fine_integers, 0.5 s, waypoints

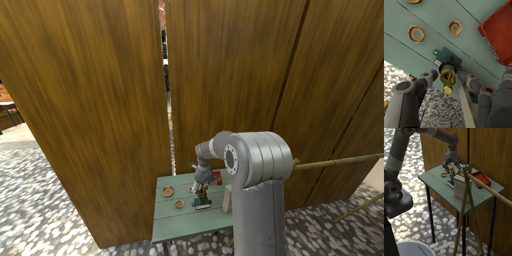R 554 -1 123, 0 0 -100, 56 -83 0, 47, tips 0 -36 176, 30 125 157, 0 34 179, -30 124 157. Base. Camera 31 143 777, 90 -14 -42, -15 -99 0
55421,-127,12290,-30023,-9217,-9,4663,0,-3579,17607,3034,12494,15680,0,3413,17868,-3034,12438,15705,0,0,0

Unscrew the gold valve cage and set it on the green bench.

55428,-122,12280,-31273,-2882,-7,4675,0,-3581,17599,3034,12495,15705,0,3424,17861,-3034,12391,15742,4,0,1
